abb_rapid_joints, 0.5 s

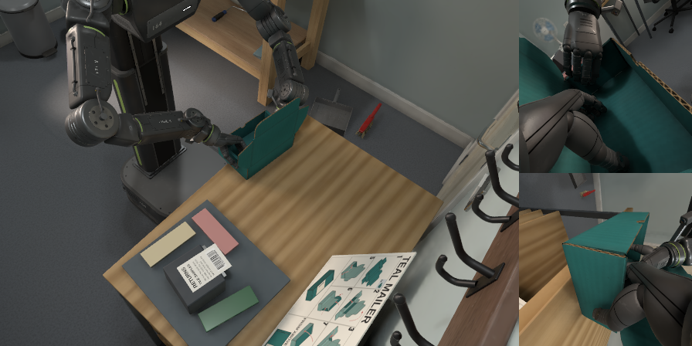R joints 65 44 -115 112 -16 -42 28, 476 -102 858, 75 -18 -64, 15 98 -10, 14, tips 13 26 104, 19 55 105, 3 51 105, -10 47 103, -23 48 92. L joints 39 22 -56 79 72 -63 -52, 484 24 834, 0 0 -100, -4 100 0, 71, tips 13 1 105, 17 -82 105, 3 -84 104, -11 -84 102, -24 -84 88. Torso joints 799. Base. Camera 928 -659 1868, -31 47 -83, 77 64 7
T_ROB_R: MoveAbsJ [65.4,44.1,-115.2,112.2,-15.7,-41.7,27.9], vmax, fine, tool0;
T_ROB_R: g_MoveTo 14.1;
T_ROB_R: Set_thumb [12.8,26.1,103.6];
T_ROB_R: Set_index [18.7,54.7,105.4];
T_ROB_R: Set_middle [3.3,51.1,105.2];
T_ROB_R: Set_ring [-10.2,46.6,102.7];
T_ROB_R: Set_little [-22.7,47.8,91.5];
T_ROB_L: MoveAbsJ [38.6,22.3,-55.5,79.1,71.6,-63.1,-52.3], vmax, fine, tool0;
T_ROB_L: g_MoveTo 70.9;
T_ROB_L: Set_thumb [13.1,0.6,104.8];
T_ROB_L: Set_index [17.3,-82.1,105.4];
T_ROB_L: Set_middle [2.6,-83.6,104.4];
T_ROB_L: Set_ring [-10.6,-83.7,102.0];
T_ROB_L: Set_little [-23.7,-83.6,88.2];
Set_torso [799.4];
Set_base [0.0,0.0,0.0];

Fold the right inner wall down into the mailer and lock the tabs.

T_ROB_R: MoveAbsJ [64.0,44.9,-114.0,111.8,-18.1,-40.2,29.9], vmax, fine, tool0;
T_ROB_R: g_MoveTo 0.5;
T_ROB_R: Set_thumb [16.0,58.9,88.4];
T_ROB_R: Set_index [16.4,32.3,96.2];
T_ROB_R: Set_middle [4.5,35.4,97.7];
T_ROB_R: Set_ring [-9.4,41.5,99.9];
T_ROB_R: Set_little [-22.7,46.7,91.6];
T_ROB_L: MoveAbsJ [38.1,22.1,-55.7,77.5,71.9,-62.7,-53.7], vmax, fine, tool0;
T_ROB_L: g_MoveTo 72.3;
T_ROB_L: Set_thumb [12.2,2.6,104.5];
T_ROB_L: Set_index [17.3,-81.7,105.7];
T_ROB_L: Set_middle [3.0,-82.7,105.6];
T_ROB_L: Set_ring [-10.5,-84.0,101.6];
T_ROB_L: Set_little [-23.7,-83.0,88.4];
Set_torso [798.5];
Set_base [0.0,-0.1,0.0];
